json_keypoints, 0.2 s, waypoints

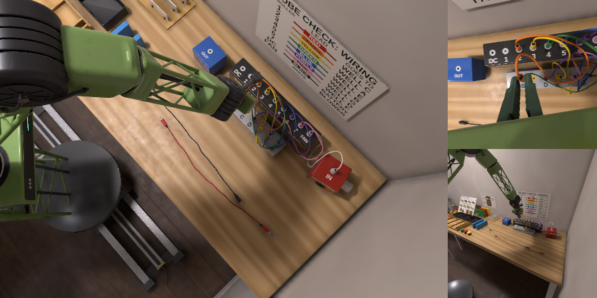R 913 116 164, 32 30 -90, 69 -72 0, 11. Camera 826 -223 1188, -1 17 -99, 99 -14 -3
{"arm": {"points": [875.0, 79.9, 271.3, 902.6, 127.6, 163.6, 923.8, 105.2, 163.6]}}

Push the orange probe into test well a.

{"arm": {"points": [859.1, 87.4, 267.9, 896.3, 134.0, 163.3, 909.6, 119.1, 163.3]}}
